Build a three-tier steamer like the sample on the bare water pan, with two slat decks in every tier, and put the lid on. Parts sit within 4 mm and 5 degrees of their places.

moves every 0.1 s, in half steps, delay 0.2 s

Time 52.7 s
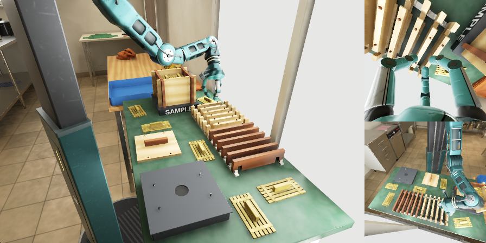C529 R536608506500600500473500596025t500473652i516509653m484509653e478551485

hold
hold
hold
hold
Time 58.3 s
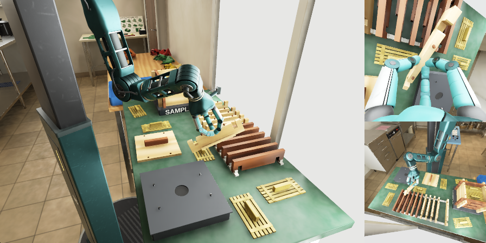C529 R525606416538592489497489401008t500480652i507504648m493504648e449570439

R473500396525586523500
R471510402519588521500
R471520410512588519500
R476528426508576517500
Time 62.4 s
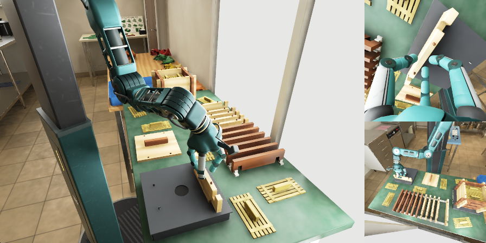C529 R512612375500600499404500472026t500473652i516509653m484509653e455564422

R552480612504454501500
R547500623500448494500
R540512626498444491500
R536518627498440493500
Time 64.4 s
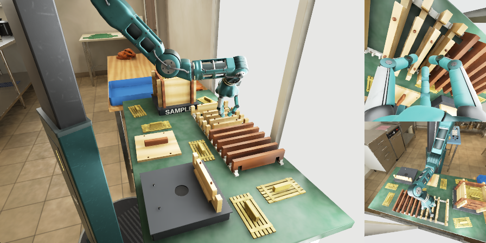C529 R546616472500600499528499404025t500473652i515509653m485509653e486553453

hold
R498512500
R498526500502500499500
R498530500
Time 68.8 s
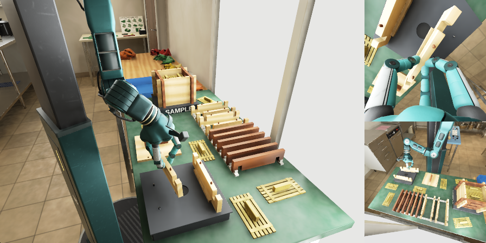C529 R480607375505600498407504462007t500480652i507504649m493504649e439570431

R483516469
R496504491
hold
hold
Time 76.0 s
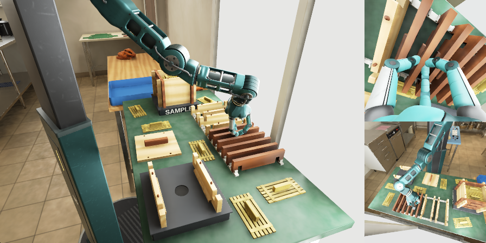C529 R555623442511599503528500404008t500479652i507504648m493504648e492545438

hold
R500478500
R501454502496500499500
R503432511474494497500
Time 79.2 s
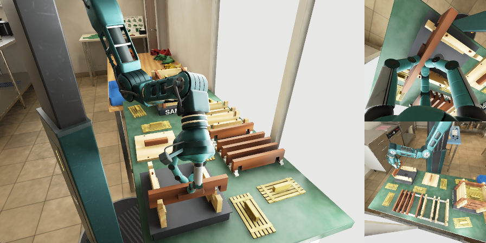C529 R500602353488599497473500596008t500479652i507504648m493504648e460561420

R498522501
R498528501
R500526500
R500522500
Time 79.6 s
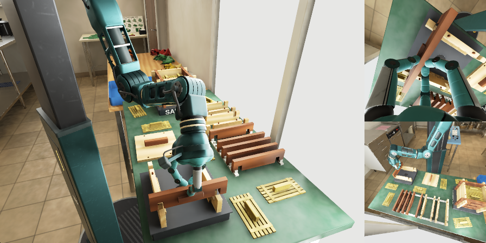C529 R500605353490599496473501596008t500479652i507504648m493504648e458562421

R500518500
R500516500
R500520500
R500526500
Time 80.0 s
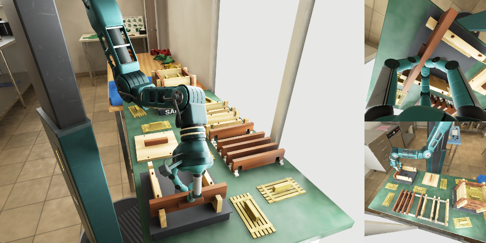C529 R500610353490599496473501596008t500479652i507504648m493504648e458562421

R500526500
R500520500
R500510502
hold
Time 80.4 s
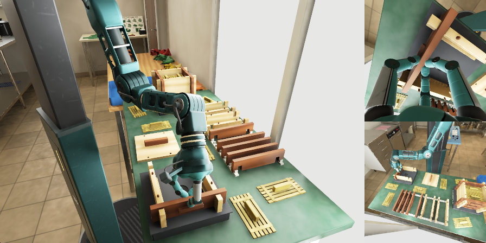C529 R500615353490599496473501596008t500479652i507504648m493504648e458563422

hold
R500502500
Rt500509495i504502500m497502499
Rt500488499i507504499m493504499
Rt500487499i507504499m493504499
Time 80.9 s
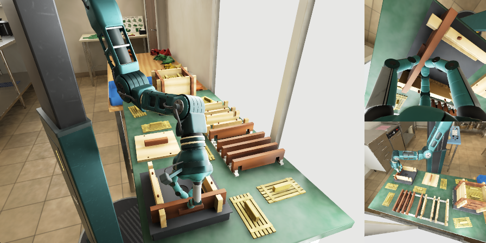C529 R500616353490599496473501596008t500479652i507504648m493504648e457563422

Rt500486499i507504499m493504499
Rt500496501i507504503m492504503
Rt500504501i503502504m497502504
Rt500507502i498499503m501499503
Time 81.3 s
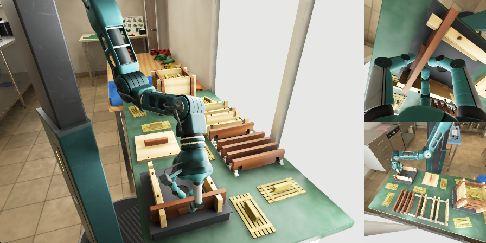C529 R500616353490599496473501596028t500466650i514508646m486508646e457563422

Ri497499503m502499503
Ri499499502
Ri500500502
hold
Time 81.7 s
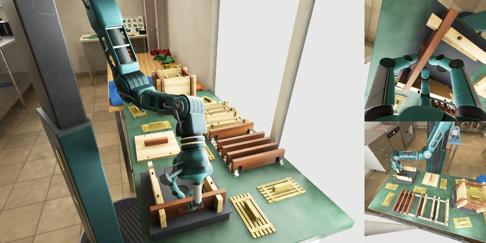C529 R500616353490599496473501596026t500472652i515509651m484509651e457563422

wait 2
R500480500
R503462503
R517452521499500496500
R535452542500502492500
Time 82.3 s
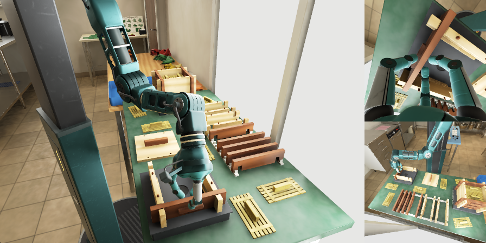C529 R500613353490599496473501596026t500472653i515509652m484509652e457563422

R552464563502502490500
R565480576504500491500
R574494589504500493500
R579504594505500495500
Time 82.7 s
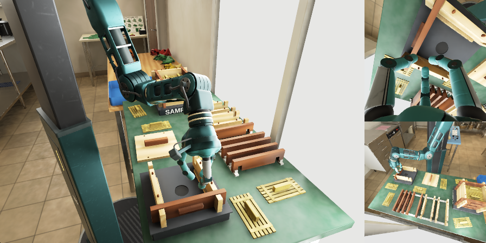C529 R509605364496600497474502597026t500472653i515509652m484509652e459563425

R580512599505500497500
R578516598
R578518598502500499500
R578520598502498499500
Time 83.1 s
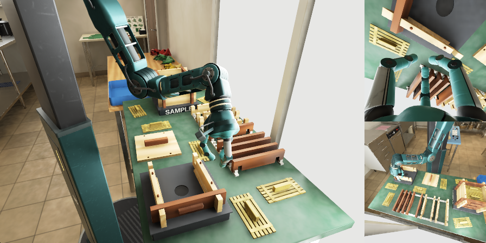C529 R526606385499600499474501597026t500472653i515509652m484509652e465563432

R578520600
R576522600
R573522595500498498500
R568522588
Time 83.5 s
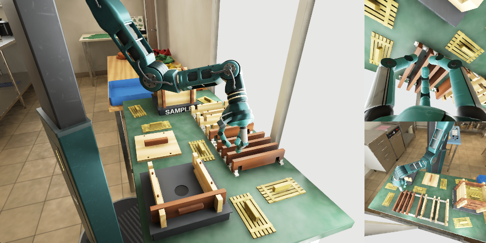C529 R543610406500600500473500596026t500472653i515509652m484509652e474560439

R557518574
R545514559500498500500
R527508534
hold
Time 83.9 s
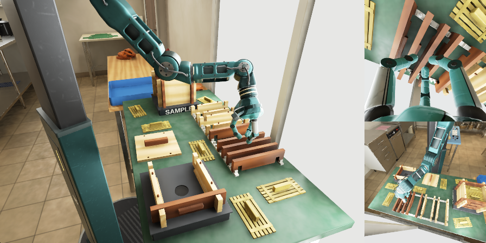C529 R556615423500600500473500596026t500472653i515509652m484509652e486553446

hold
R498498500
hold
hold
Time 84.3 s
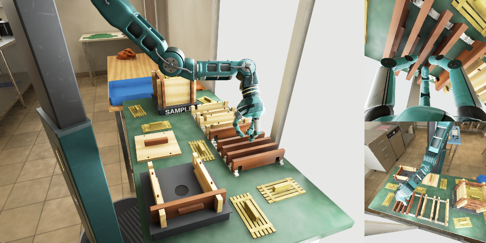C529 R559616427500600500472500596026t500472653i515509652m484509652e489550448

hold
R500514500
R498528500502500500500
R498530500
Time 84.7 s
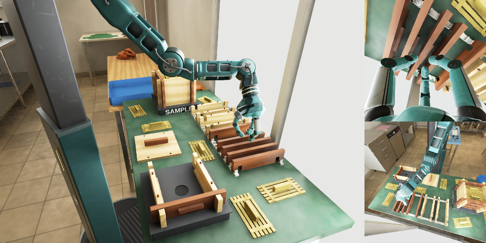C529 R559616427500600500472500596026t500472653i515509652m484509652e489550448

R500526500
R500520500
R500514500
hold
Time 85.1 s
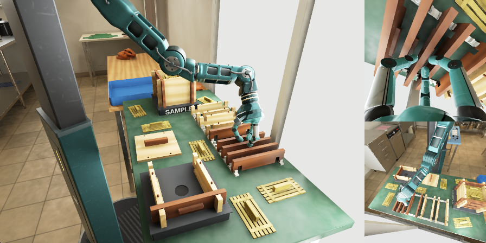C529 R559622427500600501472499596026t500472653i515509652m484509652e490549448

R500502500
hold
hold
Rt500510500i491495499m508495500
Rt500518497i484491491m516491491
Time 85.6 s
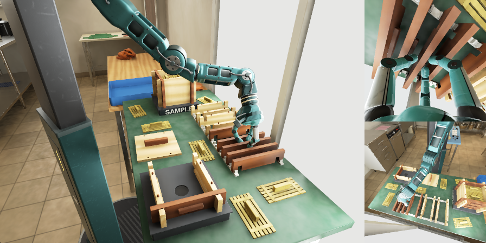C529 R559624427500600501472499596026t500472653i515509652m484509652e491548448

Rt500525489i484491491m516491491
Rt500528482i485491490m515491490
Ri485491489m515492489
Rt500528483
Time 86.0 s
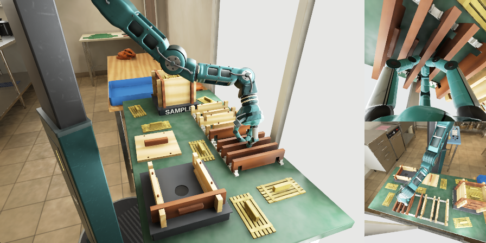C529 R559623427500600501472499596009t500479653i507504649m493504649e491548448

hold
hold
hold
R500478500
R497454497
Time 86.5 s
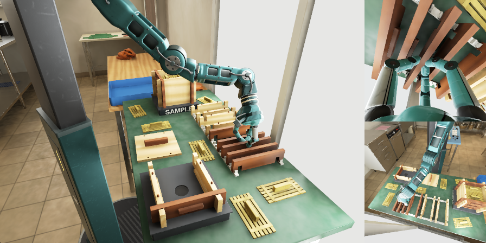C529 R559624427500600501472499596008t500480652i507504649m493504649e491548448

R474436489503498503500
R446428476505496505500
R426432456503496505500
R414442439499494506500
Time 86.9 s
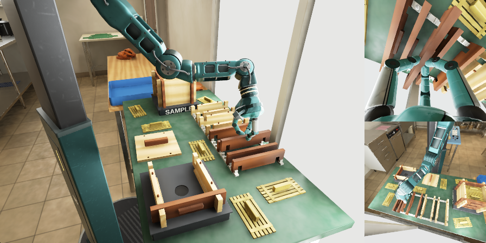C529 R556613426499600502471498596008t500480652i507504649m493504649e487552447

R404452430496494507500
R398462431497494505500
R393470434497496503500
R390474437495496503500
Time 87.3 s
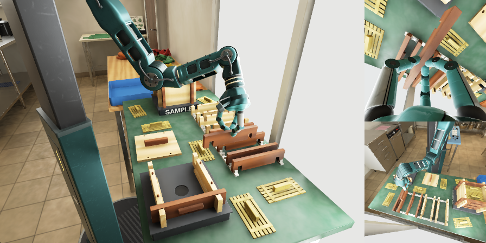C529 R537601413496600501467498594008t500480652i507504649m493504649e473561443

R387480442496498501500
R384488446498502501500
R390500453498506500500
R400512462499508498500
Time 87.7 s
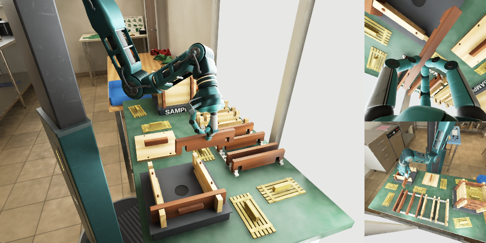C529 R513596399496600498465500594008t500480652i507504649m493504649e457568441

R416528472501510496500
R437536482504510493500
R465526491
hold
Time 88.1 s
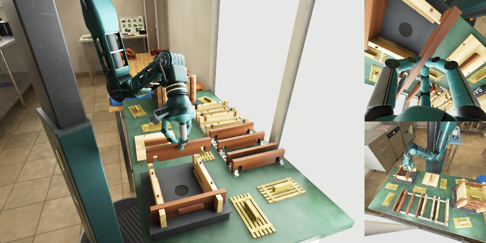C529 R492599392499600499471500596008t500480652i507504649m493504649e442571444

hold
hold
hold
hold
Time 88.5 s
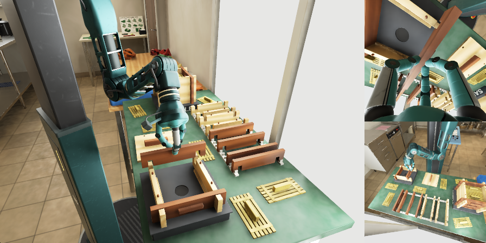C529 R490602391500600500473500596008t500480652i507504649m493504649e438572446

R500506498500500502500
R502512499
R502520499500500502500
R500528500
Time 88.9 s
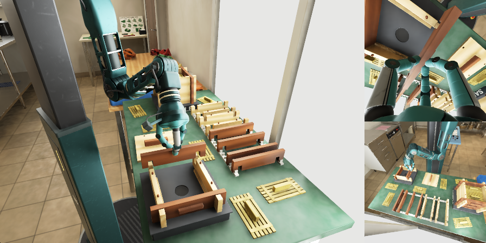C529 R490603391499600500473500596008t500480652i507504649m493504649e438572446

R500528500
R500522500
R500518500
R500516500
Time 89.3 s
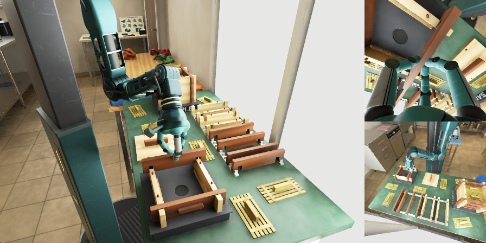C529 R490608391498600500473500596008t500480652i507504649m493504649e437572446

R500520500
R500528500
R500526500
R500520500
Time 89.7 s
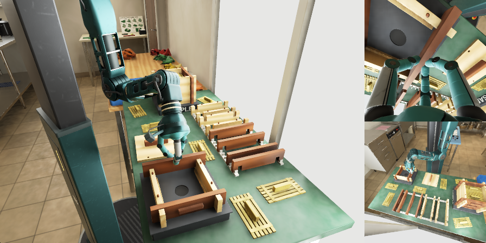C529 R490612391499600500473500596008t500480652i507504649m493504648e436572447

R500510500
hold
hold
Rt500490499i507504499m493504499
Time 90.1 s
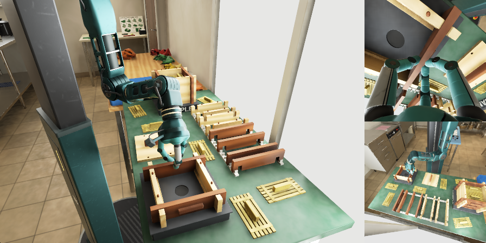C529 R490616391499600500473500596008t500480652i507504649m493504648e435572448

Rt500486499
Ri507504499m493504499
Ri509505500m491505500
Rt500503501i506504503m494504503
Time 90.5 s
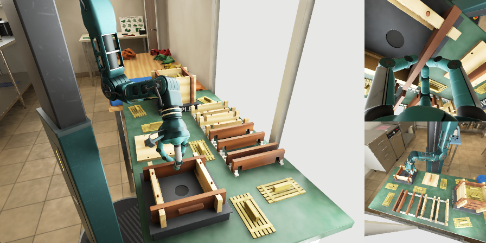C529 R490616391499600500473500596021t500470651i511507647m489507647e435572448

Rt500506501i502501504m498501504
Rt500506501i498499502m503498502
Ri498499502m503499502
Rm501499502
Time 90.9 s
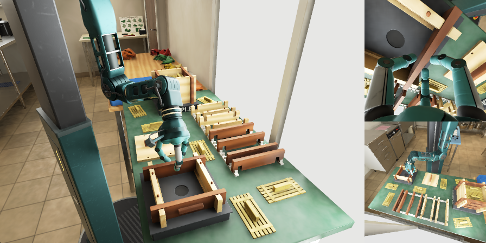C529 R490616391499600500473500596030t500471652i518510651m482510650e435572448

Ri499500502
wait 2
R500482500
R499462506498498500500
R491450537488498499500
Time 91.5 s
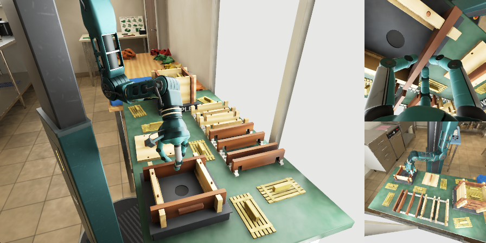C529 R490616391499600500473500596026t500473652i516509653m484509652e435572448

R481452574480496499500
R473474605484494504500
R469500622495490513500
R468518626501486521500
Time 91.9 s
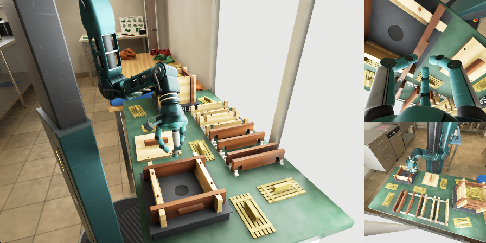C529 R489608396499600493472506596026t500473652i515509653m484509652e430572452

R468524624504482526500
R469528622505476528500
R466530624505470528500
R464528627504462526500
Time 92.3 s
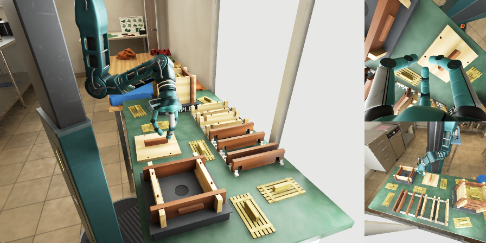C529 R481608425488598488460507592025t500473652i515509653m484509652e418571452

R460524626505454522500
R456522625511446515500
R450522622515442508500
R443520618514440502500
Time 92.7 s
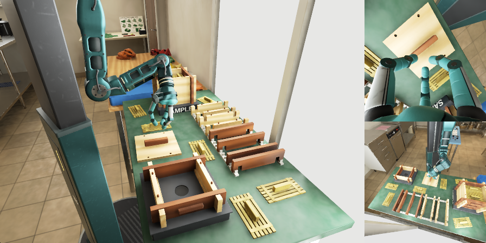C529 R473614452474595483436496577025t500473652i515509653m484509652e419571445

R437518616516440496500
R432518615518440492500
R430518614521438489500
R428512612523438489500
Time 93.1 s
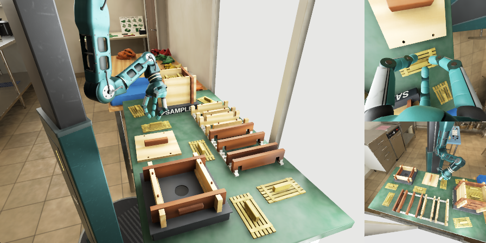C529 R462618477482596480409491541025t500473652i515509653m484509652e424571439

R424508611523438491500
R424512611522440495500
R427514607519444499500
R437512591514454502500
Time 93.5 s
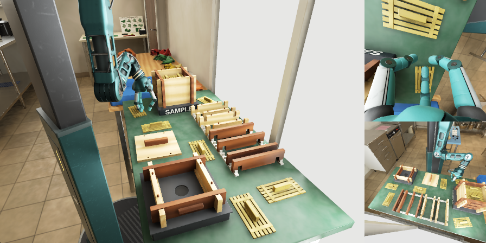C529 R447621501498599489400497495025t500473652i515509653m484509652e431572441

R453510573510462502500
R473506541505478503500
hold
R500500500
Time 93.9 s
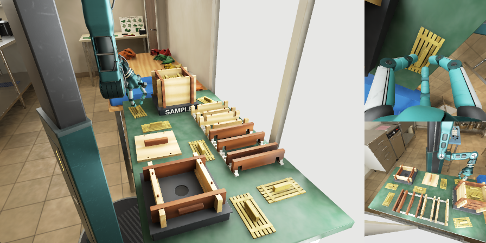C529 R433623521501600499408500460025t500473652i515509653m484509652e431572451

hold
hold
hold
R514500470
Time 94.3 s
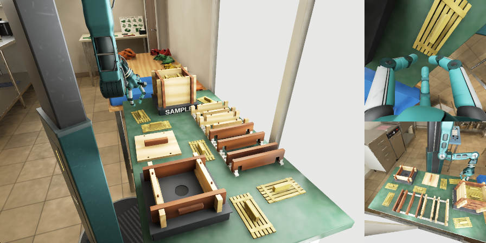C529 R432624523500600500410500457025t500473652i515509653m484509652e431572451

R528498439
R533498426
R532500430
R519502457
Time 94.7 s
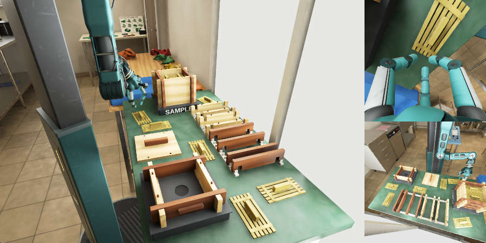C529 R435624517500600500410499457025t500473652i515509653m484509652e433572444

R505502487
hold
R499500504
hold
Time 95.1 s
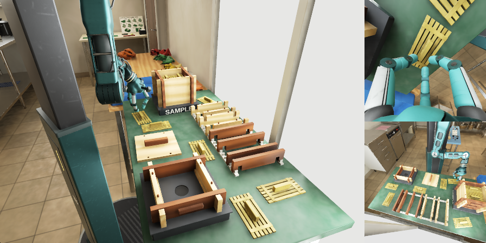C529 R440624507499600500410499457025t500473652i515509653m484509652e434571434

hold
hold
hold
R505500487
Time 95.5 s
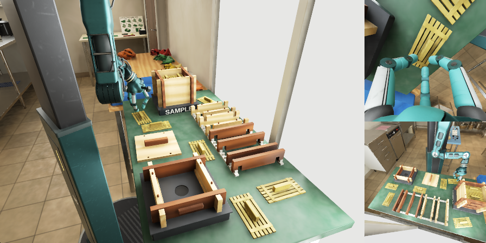C529 R439624507500600500410500457025t500473652i515509653m484509652e434571434

R511500474500498498500
R508504477
R502510490500500500500
R500516498
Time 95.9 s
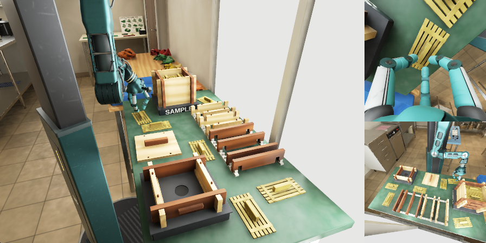C529 R441624504500600500410500457025t500473652i515509653m484509652e434570431

R501520502
R500524502
R500526500
R500520498
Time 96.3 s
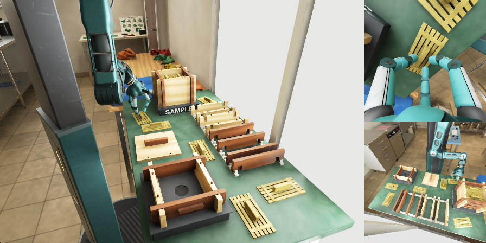C529 R441627503500600500410500457025t500473652i515509653m484509652e434570430

R500514498
hold
hold
hold
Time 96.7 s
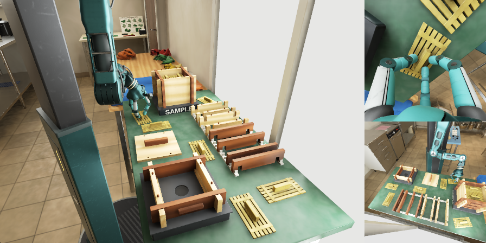C529 R441631503500600500410500457025t500473652i515509653m484509652e434570430

Rt500510503i486492493m514492494
R500500500t500520494i484491491m516491491
Rt500528484i485491490m515491490
Rt500529482i485492489m515492489
